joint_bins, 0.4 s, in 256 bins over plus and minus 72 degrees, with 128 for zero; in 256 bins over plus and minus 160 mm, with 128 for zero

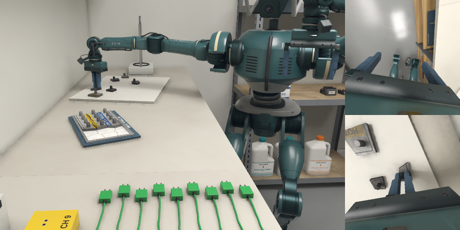R joints 64 101 -72 32 -81 90 -62, 114 -823 37, 0 0 -100, -10 -99 0, 11. L joints 126 27 -105 81 -59 98 -128, 481 129 226, 0 0 -100, 0 -100 0, 110. Torso joints 246. Base. Camera 1433 73 391, -89 -33 -31, -35 94 0

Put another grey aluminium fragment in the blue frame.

126 128 133 128 125 130 128 0 128 128 128 128 128 128 128 255 128 128 128 128
